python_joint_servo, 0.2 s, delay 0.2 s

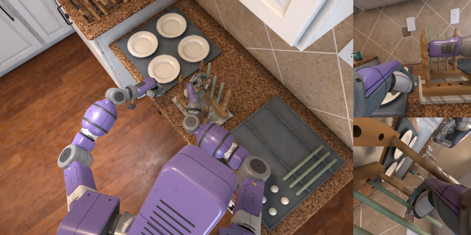R joints 85 15 -82 80 -35 -61 9, 699 -23 188, 83 -55 0, 55 83 2, 7, tips 14 35 124, 24 57 126, 6 57 126, -10 44 55. L joints 69 43 -42 76 98 -41 -19, 626 164 112, 8 -57 -82, -88 36 -33, 0, tips 35 -65 102, 20 -42 63, 6 -40 65, -10 -38 59. Torso joints 419. Base. Camera 192 -50 1118, 31 12 -94, 22 -98 -5
right.servo_j([1.486, 0.270, -1.431, 1.396, -0.604, -1.060, 0.149])
right.gripper.move(0.007)
right.move_thumb(0.014, 0.035, 0.124)
right.move_index(0.024, 0.057, 0.126)
right.move_middle(0.006, 0.057, 0.126)
right.move_ring(-0.010, 0.044, 0.055)
left.servo_j([1.200, 0.743, -0.725, 1.329, 1.713, -0.717, -0.323])
left.gripper.move(0.000)
left.move_thumb(0.035, -0.065, 0.102)
left.move_index(0.020, -0.042, 0.063)
left.move_middle(0.006, -0.040, 0.065)
left.move_ring(-0.010, -0.038, 0.059)
torso.move(0.419)
base.move(0.000, 0.000, 0.000)

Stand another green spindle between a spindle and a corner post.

right.servo_j([1.469, 0.263, -1.435, 1.373, -0.629, -1.051, 0.172])
right.gripper.move(0.000)
right.move_thumb(0.016, 0.047, 0.120)
right.move_index(0.023, 0.050, 0.124)
right.move_middle(0.006, 0.052, 0.123)
left.servo_j([1.201, 0.743, -0.725, 1.328, 1.713, -0.718, -0.324])
left.move_thumb(0.034, -0.066, 0.101)
left.move_index(0.021, -0.041, 0.064)
left.move_middle(0.005, -0.040, 0.065)
left.move_ring(-0.010, -0.037, 0.059)
